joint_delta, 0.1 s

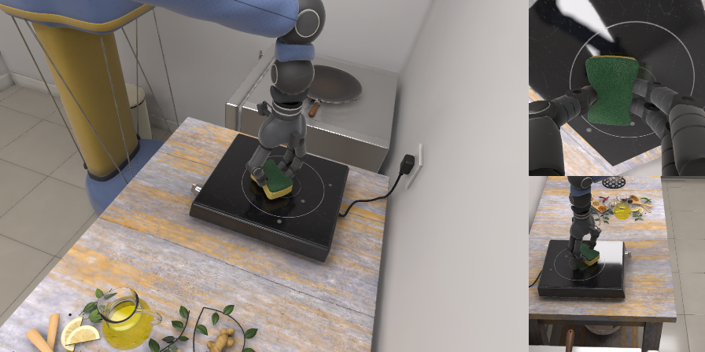R joints 105 50 -117 85 -75 10 72, 833 -485 108, 0 0 -100, 61 79 0, 42, tips 0 -38 177, 15 27 179, -15 27 179. Torso joints 737. Camera 938 -1048 679, -16 68 -71, 94 32 10

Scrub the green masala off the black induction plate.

R534469472519508523543485t500505499i500495499m500495499
